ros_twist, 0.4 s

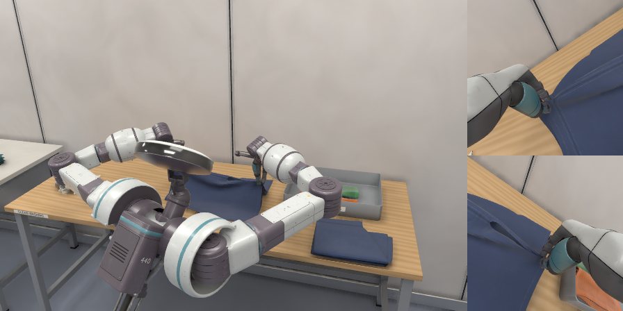R 824 163 905, -1 0 -100, 91 42 -1, 0, tips 22 50 152, 30 70 155, 6 68 153. L 657 544 930, 1 0 -100, -91 -42 0, 0, tips 22 -46 154, 31 -67 156, 6 -66 155. Base. Camera -570 -907 1799, 69 61 -40, 66 -75 -2

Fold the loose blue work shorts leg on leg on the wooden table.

right_twist: {linear: {x: 0.000, y: 0.000, z: 0.083}, angular: {x: 0.00, y: 0.00, z: 0.00}}
right_gripper: {position: 0.000}
right_thumb: {thumb_x: 0.000, thumb_y: 0.000, thumb_z: 0.000}
right_index: {index_x: 0.000, index_y: 0.000, index_z: 0.000}
right_middle: {middle_x: 0.000, middle_y: 0.000, middle_z: 0.000}
left_twist: {linear: {x: 0.001, y: -0.003, z: 0.097}, angular: {x: 0.00, y: 0.00, z: 0.00}}
left_gripper: {position: 0.000}
left_thumb: {thumb_x: 0.000, thumb_y: 0.000, thumb_z: 0.000}
left_index: {index_x: 0.000, index_y: 0.000, index_z: 0.000}
left_middle: {middle_x: 0.000, middle_y: 0.000, middle_z: 0.000}
cmd_vel: {linear: {x: 0.000, y: 0.000}, angular: {z: 0.000}}
